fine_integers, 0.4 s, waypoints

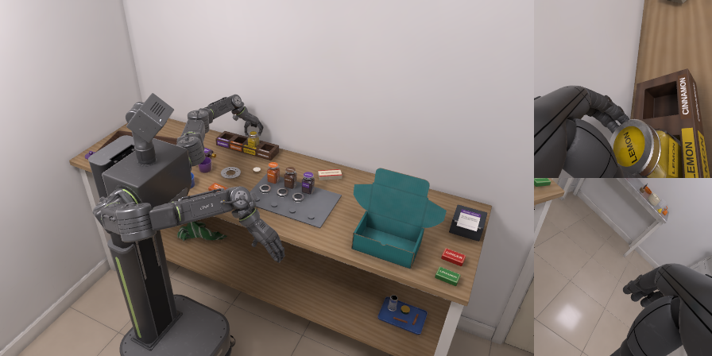R 575 -65 311, 0 0 -100, 100 0 0, 81, tips 13 -10 103, 18 89 104, 3 90 105, -11 90 102, -24 88 86. L -16 808 107, -1 -1 -100, -81 -59 1, 53, tips 11 -6 104, 20 -72 106, 5 -71 106, -8 -35 48, -18 -35 44. Base. Camera 1113 -963 1348, -41 69 -59, 87 50 -2
57539,-6515,31125,-22216,-22211,52,8060,1253,-1035,10329,1775,8899,10427,330,8962,10528,-1055,8990,10218,-2367,8784,8576,-1636,80799,10727,27885,-14201,-124,5327,1112,-566,10434,1980,-7209,10563,472,-7097,10551,-838,-3484,4827,-1836,-3478,4421,0,0,0

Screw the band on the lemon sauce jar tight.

57461,-6555,31164,-22217,-22213,52,8060,1252,-1034,10330,1776,8898,10428,330,8961,10529,-1056,8989,10218,-2367,8783,8577,-1728,80696,10985,31375,-1569,-61,5958,1207,-317,10433,1979,-7452,10563,472,-7495,10551,-837,-3383,5345,-1736,-3278,4721,-2,1,5
